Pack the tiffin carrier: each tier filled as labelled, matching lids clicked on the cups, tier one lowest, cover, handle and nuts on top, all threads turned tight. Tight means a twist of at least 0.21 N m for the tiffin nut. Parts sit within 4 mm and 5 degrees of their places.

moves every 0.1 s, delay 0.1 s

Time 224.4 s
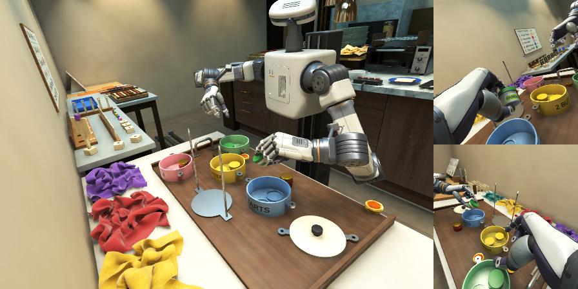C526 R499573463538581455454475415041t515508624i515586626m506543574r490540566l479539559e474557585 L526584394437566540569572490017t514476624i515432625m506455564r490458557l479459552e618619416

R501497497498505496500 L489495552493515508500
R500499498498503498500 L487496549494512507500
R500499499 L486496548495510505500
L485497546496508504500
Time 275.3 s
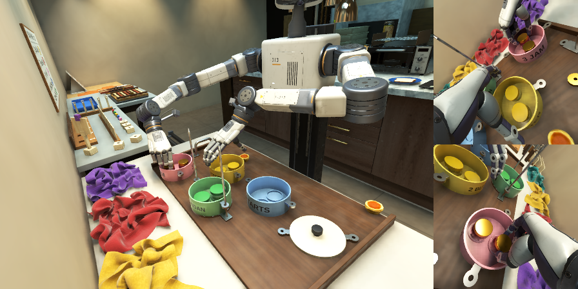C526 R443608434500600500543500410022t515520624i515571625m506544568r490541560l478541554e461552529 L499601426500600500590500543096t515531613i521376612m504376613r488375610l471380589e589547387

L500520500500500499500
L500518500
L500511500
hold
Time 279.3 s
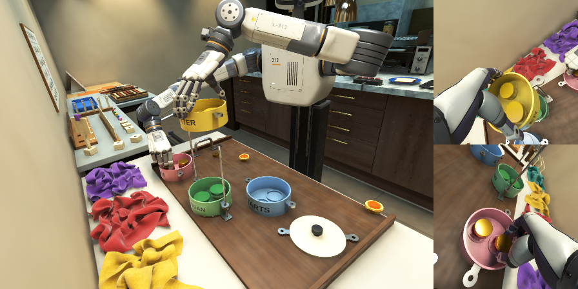C526 R443608434500600500543500410022t515520624i515571625m506544568r490541560l478541554e461552529 L486543390501600501584499554096t515522618i521384619m504385621r488389619l473398604e585519390

L497531492e501516497
L500517499e504510497
Li498512504m501507501r501506502e501503499
L500500501
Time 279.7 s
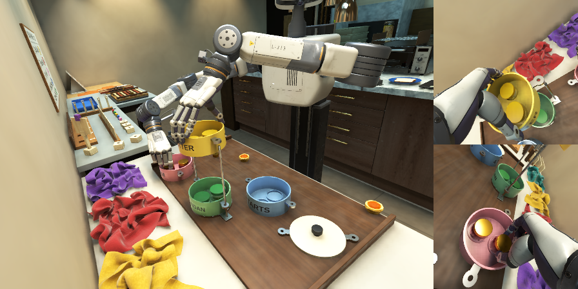C526 R443608434500600500543500410022t515520624i515571625m506544568r490541560l478541554e461552529 L484556384501600500583499555096t515523618i521385619m504386621r488390620l473398604e585525389

hold
hold
hold
L501500505500499501500
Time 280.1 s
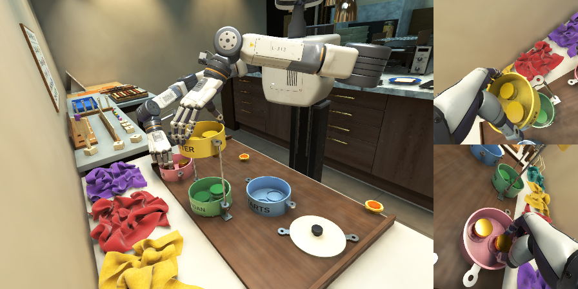C526 R443608434500600500543500410022t515520624i515571625m506544568r490541560l478541554e461553529 L484556384501600500583499555096t515523618i521385619m505386621r488390620l473398603e585525389

L502501509
L502502508501499501500
L501502503
L500503500
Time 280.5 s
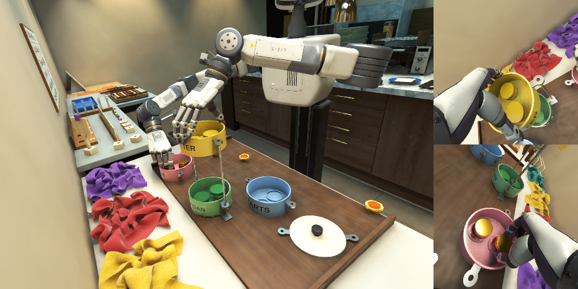C526 R443608434500600500543500410022t515520624i515571625m506544568r490541560l478541554e461553529 L484557387500600500583500556096t515523618i521385619m505386621r488390620l473398603e585526388

L500504500t499487503r501507502
L500507500
L500508500
L500506500
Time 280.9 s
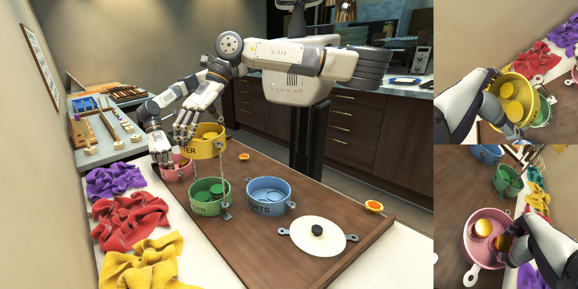C526 R443608434500600500543500410022t515520624i515571625m506544568r490541560l478541554e461553529 L484559387500600501583500556096t516522618i521384619m505385621r487390620l472398603e586527388

Lt497489503i498514505m500508502r502508502
hold
hold
L500494500
L499488500499500500500
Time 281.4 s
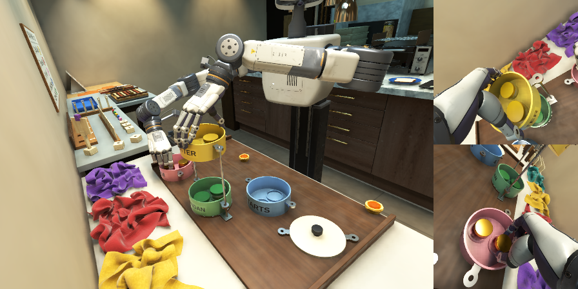C526 R443608434500600500543500410022t515520624i515571625m506544568r490541560l478541554e461553529 L484560387499600501583500556096t516522618i520384619m504385621r487390620l472397603e586528388

L498487496496500498500t496490503i499514505
L498491493494501496500
L499495493495501497500
hold
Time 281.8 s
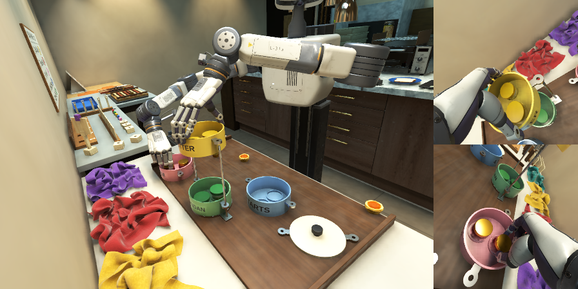C526 R443608434500600500543500410022t515520624i515571625m506544568r490541560l478541554e461553529 L484556385503600496583500555096t516523618i521385619m504386621r487390620l472397603e584525389

hold
Lt495489503m501507501
hold
L501500503501499501500
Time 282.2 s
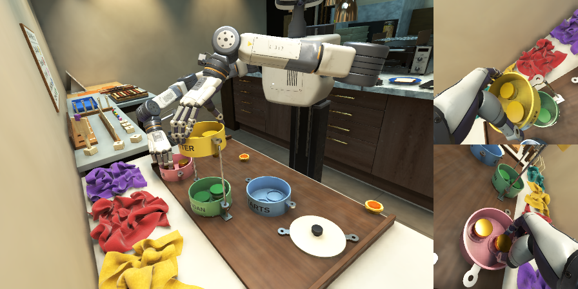C526 R443608434500600500543500410022t515520624i515571625m506544568r490541560l478541554e461553529 L484556384503600495583500555096t515523618i521385619m504386621r487390620l472397603e584525389

L502502507503499502500
L502504508504499502500
L501503505
L500503502501500501500
